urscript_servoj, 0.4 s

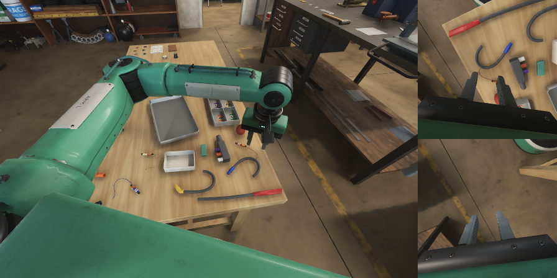R joints 66 83 -59 112 90 -95 19, 480 -488 907, 4 2 -100, -16 99 2, 34. L joints 88 14 -85 106 86 -94 84, 481 -52 902, 6 -3 -100, 14 99 -2, 36. Torso joints 528. Base. Head 14 50. Camera 129 16 1314, 62 16 -77, 24 -97 0
servoj([1.1500, 1.4474, -1.0345, 1.9491, 1.5670, -1.6544, 0.3252]) # right
rq_move(175) # right
servoj([1.5383, 0.2381, -1.4755, 1.8577, 1.5042, -1.6351, 1.4688]) # left
rq_move(172) # left
set_torso([0.528])
set_base([0.000, 0.000, 0.0000])
set_head([0.2473, 0.8754])

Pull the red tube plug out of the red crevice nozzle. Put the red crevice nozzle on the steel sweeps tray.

servoj([1.1131, 1.4381, -1.0312, 2.0802, 1.5627, -1.5495, 0.1670]) # right
rq_move(180) # right
servoj([1.5040, 0.2471, -1.5244, 2.0079, 1.3481, -1.5457, 1.3368]) # left
rq_move(181) # left
set_base([0.000, 0.000, -0.0001])
